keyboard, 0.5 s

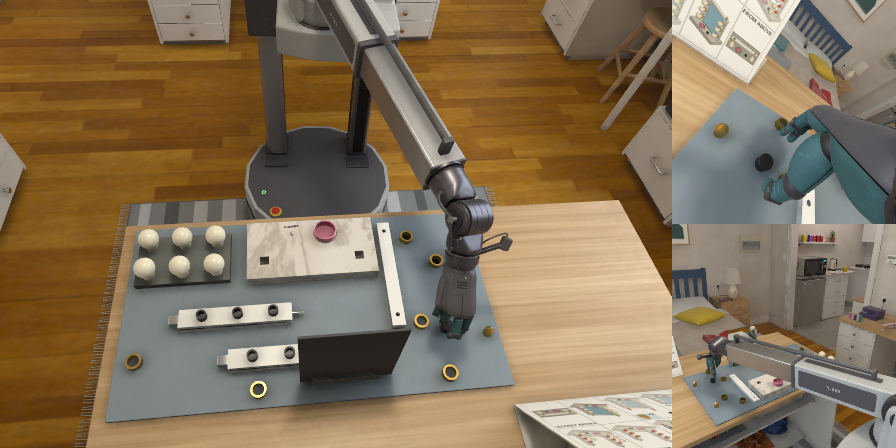R 290 900 383, 0 100 0, -7 0 -100, 66, tips 15 7 122, 24 88 123, 6 88 123, -9 31 78, -18 32 70. Base. Camera 973, 4 83 56, 100 -5 0

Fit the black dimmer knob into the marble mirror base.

> f34 x24 thumb 0 13 0 index -1 -13 0 middle 0 -14 0
